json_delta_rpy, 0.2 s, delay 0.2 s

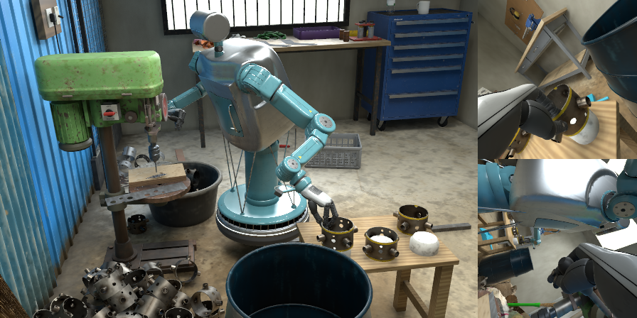R 313 -248 207, 47 72 -51, -30 67 68, 0, tips 14 53 119, 21 47 124, 5 47 125. L 228 715 107, -12 22 -97, 37 -89 -25, 0, tips 16 -37 124, 21 -50 125, 5 -54 124. Base. Camera 1139 1700 897, -47 -79 -38, -85 52 -4

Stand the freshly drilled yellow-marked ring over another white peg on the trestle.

{"left": {"position": {"x": -0.5, "y": -0.1, "z": -16.0}}}
